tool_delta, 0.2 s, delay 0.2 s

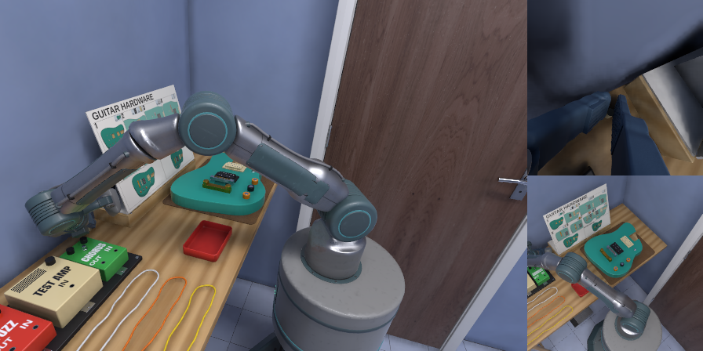R -456 559 664, -20 69 70, 84 -24 48, 9. Base. Camera 575, 4 47 88, 100 -9 0

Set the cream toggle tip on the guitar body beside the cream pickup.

R504506473502498501492 B500500500
